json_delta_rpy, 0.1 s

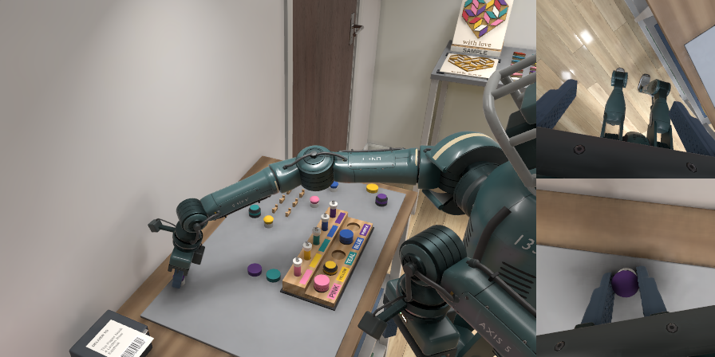R 674 -384 26, 26 -10 -96, -37 -93 0, 26. L 376 153 287, 0 0 -100, 0 -100 0, 110. Base. Camera 678 528 913, -21 -80 -56, -96 27 -3

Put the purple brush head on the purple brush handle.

{"right": {"position": {"x": -6.3, "y": -0.8, "z": 11.0}, "grip": 0.01}}
